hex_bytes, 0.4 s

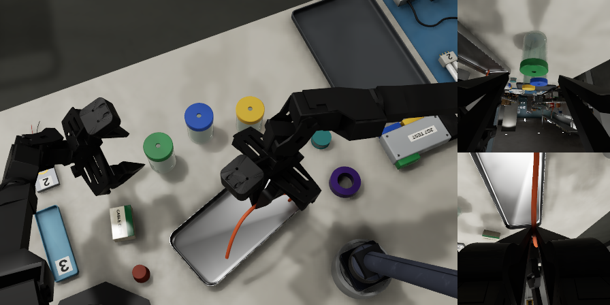R 44 806 250, -28 89 -35, 68 -8 -73, 4. L -172 843 361, 63 70 34, -48 0 88, 66. Camera 959, 0 92 39, 100 0 0

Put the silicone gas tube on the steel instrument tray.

8095E4A419E177D7F5FFF800800800800800800022
